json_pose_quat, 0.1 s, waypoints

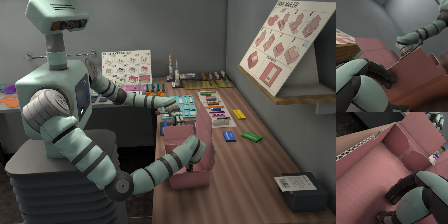R 471 -62 12, 0 0 -100, 8 100 0, 23, tips 13 22 105, 18 58 105, 3 58 105. L 452 188 84, 4 -68 -73, -33 68 -65, 41, tips 13 -13 104, 18 -67 105, 4 -66 105. Base. Camera 373 -977 688, 3 92 -40, 100 -5 -6
{"right": {"position": [0.471, -0.062, 0.012], "rotation": [0.002, -0.039, -0.999, 0.001], "gripper": 0.023, "thumb": [0.013, 0.022, 0.105], "index": [0.018, 0.058, 0.105], "middle": [0.003, 0.058, 0.105]}, "left": {"position": [0.452, 0.188, 0.084], "rotation": [0.045, 0.163, -0.916, 0.363], "gripper": 0.041, "thumb": [0.013, -0.013, 0.104], "index": [0.018, -0.067, 0.105], "middle": [0.004, -0.066, 0.105]}, "base": [0.000, 0.000, 0.000]}

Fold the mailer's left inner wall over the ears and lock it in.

{"right": {"position": [0.471, -0.062, 0.006], "rotation": [-0.001, -0.038, -0.999, -0.001], "gripper": 0.025, "thumb": [0.012, 0.022, 0.104], "index": [0.018, 0.058, 0.106], "middle": [0.003, 0.057, 0.105]}, "left": {"position": [0.457, 0.132, 0.096], "rotation": [0.018, 0.089, -0.910, 0.405], "gripper": 0.049, "thumb": [0.013, -0.007, 0.104], "index": [0.018, -0.072, 0.105], "middle": [0.004, -0.072, 0.105]}, "base": [0.000, 0.000, 0.001]}
